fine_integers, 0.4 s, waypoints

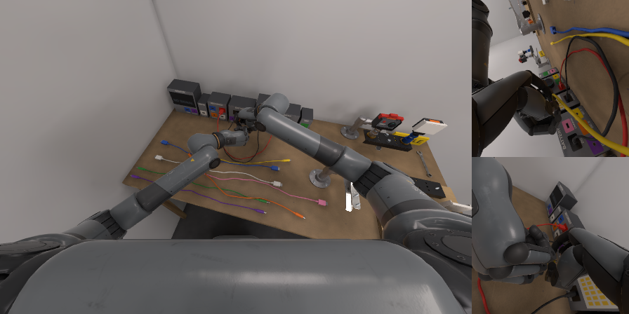R 607 -37 898, 3 6 -100, 72 69 6, 0, tips 16 35 107, 25 54 109, 6 45 64, -14 43 57. L 580 -25 915, 90 -25 -35, 27 96 -1, 0, tips 24 -44 122, 25 -61 122, 6 -35 76, -12 -33 68. Base. Head 0 58. Camera 119 0 1441, 53 0 -85, 0 -100 0
60651,-3667,89769,12280,28896,1052,0,1557,3509,10656,2459,5431,10912,560,4521,6382,-1355,4281,5657,58029,-2479,91478,2555,19151,-1899,0,2422,-4378,12172,2482,-6079,12212,560,-3484,7617,-1244,-3318,6787,0,0,0,-14,10136

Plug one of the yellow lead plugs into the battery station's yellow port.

60646,-3683,89985,12283,28907,1064,226,1639,3159,10605,2460,5654,10941,560,4474,6435,-1348,4280,5699,58026,-2540,91732,2557,19147,-1902,33,2626,-6681,10968,2367,-4413,11503,560,-3546,7578,-1265,-3343,6714,1,0,-5,-10,10135
